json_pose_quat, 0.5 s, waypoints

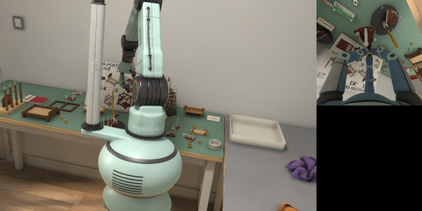R 403 257 242, 16 12 -98, -26 96 7, 12, tips 0 -14 146, 13 6 147, -11 7 146. Base. Camera -1071 -282 795, 90 21 -39, 26 -96 8
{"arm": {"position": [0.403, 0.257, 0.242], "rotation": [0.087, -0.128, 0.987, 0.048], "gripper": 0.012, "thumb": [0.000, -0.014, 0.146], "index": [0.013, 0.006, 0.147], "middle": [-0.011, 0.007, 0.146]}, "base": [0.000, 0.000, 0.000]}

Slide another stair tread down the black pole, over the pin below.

{"arm": {"position": [0.375, 0.303, 0.260], "rotation": [0.029, -0.224, 0.973, 0.056], "gripper": 0.000, "thumb": [0.000, -0.002, 0.140], "index": [-0.004, -0.003, 0.136], "middle": [0.004, 0.000, 0.137]}}
